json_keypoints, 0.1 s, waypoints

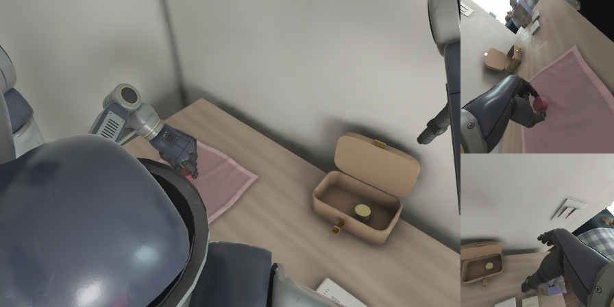R 524 -281 393, 9 20 -98, 85 -53 -3, 96, tips 15 -12 123, 21 106 124, 4 106 125, -13 107 122, -28 104 102. L 382 229 47, 21 2 -98, -27 96 -3, 16, tips 15 -25 124, 16 -69 125, 6 -45 63, -10 -43 55, -22 -42 50. Camera 73 -355 732, 44 56 -70, 73 -68 -9
{"right": {"points": [512.9, -304.1, 510.5, 474.6, -250.0, 394.8, 573.1, -311.2, 391.8], "thumb": [14.9, -12.0, 123.1], "index": [21.1, 105.6, 124.2], "middle": [3.9, 106.3, 125.3], "ring": [-12.6, 106.7, 121.6], "little": [-28.2, 104.3, 102.2]}, "left": {"points": [357.4, 226.4, 164.4, 377.3, 246.5, 46.4, 386.9, 211.7, 47.6], "thumb": [14.9, -25.4, 124.0], "index": [15.5, -68.6, 125.0], "middle": [6.4, -44.6, 63.0], "ring": [-10.1, -43.3, 55.5], "little": [-22.1, -42.0, 50.5]}}

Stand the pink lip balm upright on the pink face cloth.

{"right": {"points": [512.7, -304.3, 510.4, 474.6, -250.2, 394.6, 573.1, -311.4, 391.8]}, "left": {"points": [357.9, 226.6, 162.2, 379.8, 239.5, 44.4, 385.4, 219.1, 45.1], "thumb": [15.9, -38.0, 121.1], "index": [16.8, -55.8, 121.9], "middle": [6.4, -44.1, 63.9], "ring": [-10.4, -42.7, 55.6], "little": [-21.3, -41.0, 51.3]}}
